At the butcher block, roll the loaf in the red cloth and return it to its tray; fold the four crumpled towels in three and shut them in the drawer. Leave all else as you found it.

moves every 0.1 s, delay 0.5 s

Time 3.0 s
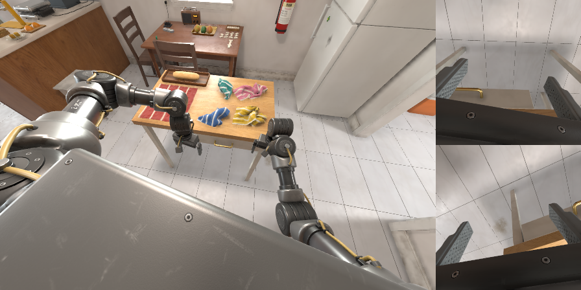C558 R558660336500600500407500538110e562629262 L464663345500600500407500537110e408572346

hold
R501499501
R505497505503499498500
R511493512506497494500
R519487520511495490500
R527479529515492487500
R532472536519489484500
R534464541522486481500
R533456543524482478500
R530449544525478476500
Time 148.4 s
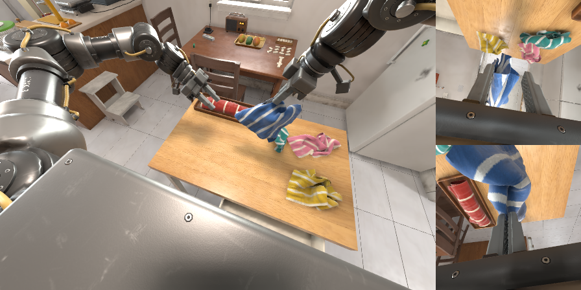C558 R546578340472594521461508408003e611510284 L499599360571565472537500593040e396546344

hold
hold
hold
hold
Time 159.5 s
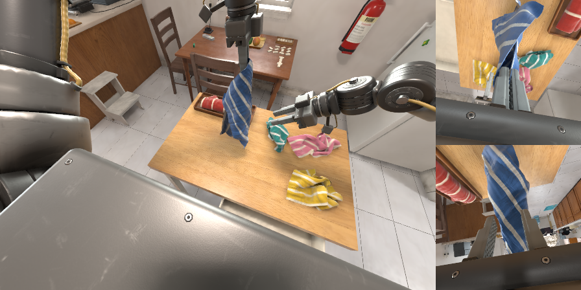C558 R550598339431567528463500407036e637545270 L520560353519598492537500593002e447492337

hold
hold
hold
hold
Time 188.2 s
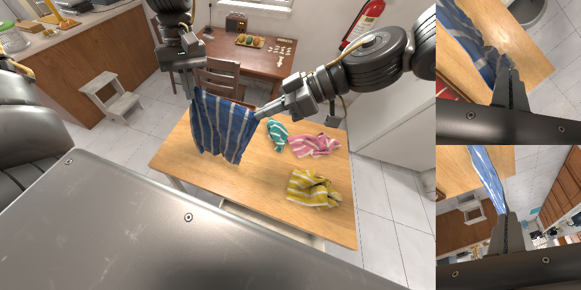C558 R525570315429569511469483406002e627541281 L480570333506597477403500477002e416487328

R492507478 L491507478495500502500
R494507486496498501500 L494507485496501501500
R498508493497499501500 L498508493497500501500
R500509498497499500500 L500509498497499501500
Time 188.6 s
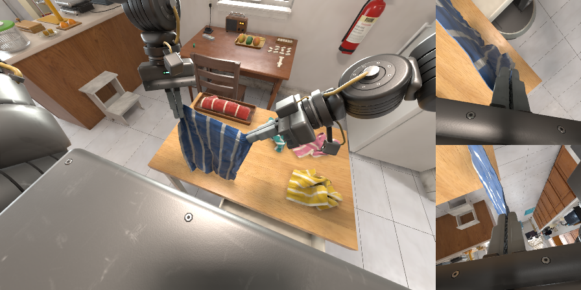C558 R518573299427568506472478407002e627544281 L473573317503596472402497478002e408489327

R502511502498499500500 L501511502
R502512503498499500500 L501511503498499502500
R502513504498499500500 L501512504
R502513505498499499500e500506500 L502513505499499502500
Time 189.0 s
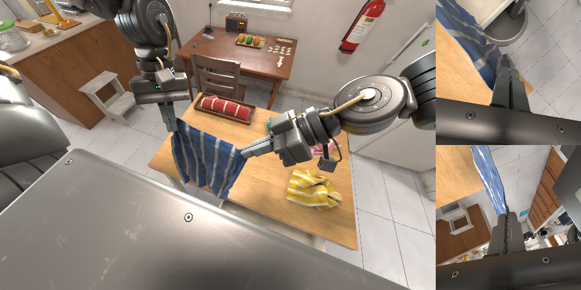C558 R515576291426567501475473407002e626546282 L470575309501594467402494479002e405491327

R503514507499499498500 L503515507500498501500
R504516510499500497500 L504516510500497501500
R506518515499500497500 L505517515501496501500
R507519518499500496500 L507519519501496501500e513508511
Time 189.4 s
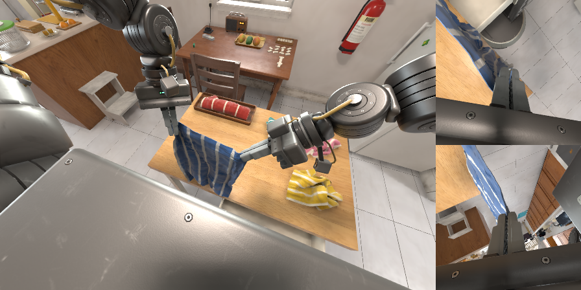C558 R515580291425567498476470408002e626550282 L470580309500593464403492477002e407493330

R509521522500500496500 L509521522501496501500e515509512
R510521524500500496500 L511522524501496501500
R511522526500500496500 L511522526502496501500e513520517
R511523527500500496500 L510523527502497501500e512523518
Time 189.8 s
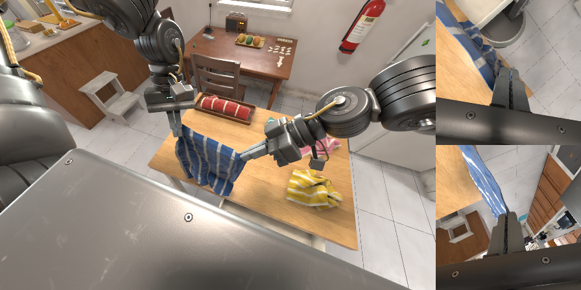C558 R516585295427569496476469408002e625553283 L471585313500593464404490475002e410496334

R510524527500500496500 L510524527501497501500e513521516
R510525526500500496500 L510525527501496501500
R511526526500500496500 L511526526502495501500
R512528526501500495500 L511527527503495500500
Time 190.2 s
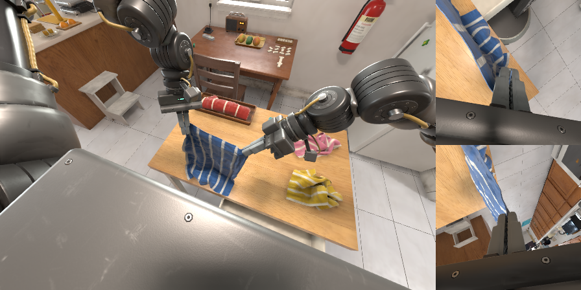C558 R520593303431572496475470408002e624556283 L475593321500594465405489469002e415500338

R512529527501501495500 L511528527503495500500
R511530529502501495500 L511530529504495500500
R511531529502501494500 L511532529504495500500
R512532530502500494500 L511532530504495500500
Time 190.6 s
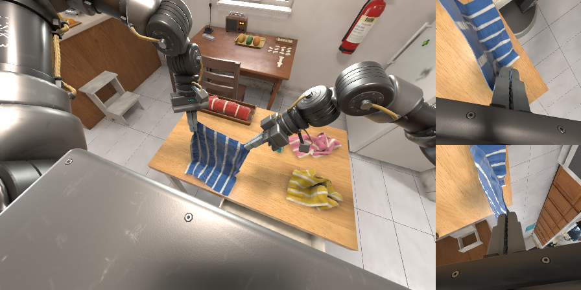C558 R524603313435575495474471408002e622558285 L479603331501594466407488465002e421508344

R513533530501500494500 L512533530503495500500
R513533529501501495500 L512532530503495500500
R512532529501501495500 L512532530503495500500
R512531529502501494500 L511531530504495500500
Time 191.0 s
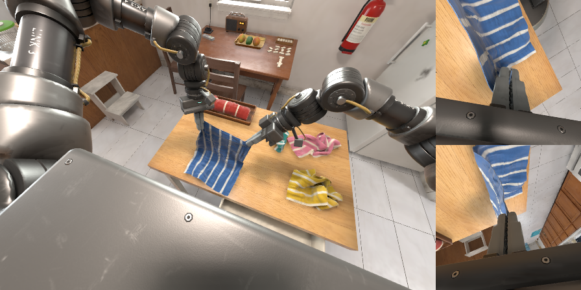C558 R528614324439579497471474408002e619560287 L483614342503595470410489458002e427516349

R512531529502501493500 L511530529504495500500
R512531529503501493500 L511530529504494500500
R512530529503501493500 L511530530505493499500
R512530529503501492500 L511530530505493499500
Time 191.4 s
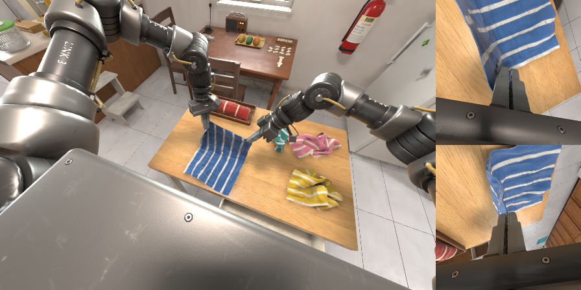C558 R533627335445583498469478407002e613563291 L488627353504596473412491453002e434525352

R512530529503501492500 L511529529505493499500
R511528527503501492500 L510527528505494499500
R511526525503501492500 L509525526506494499500
R511524523503501492500 L508523525506494499500
